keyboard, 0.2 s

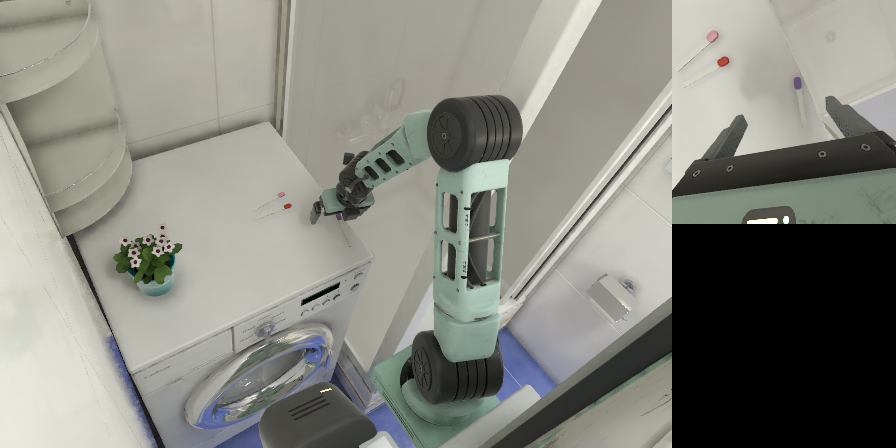R 127 934 779, -10 95 29, 94 0 33, 110. Camera 1000, 10 78 62, 99 -13 0

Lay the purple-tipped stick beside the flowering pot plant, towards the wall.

> d1 f4 w1 x40
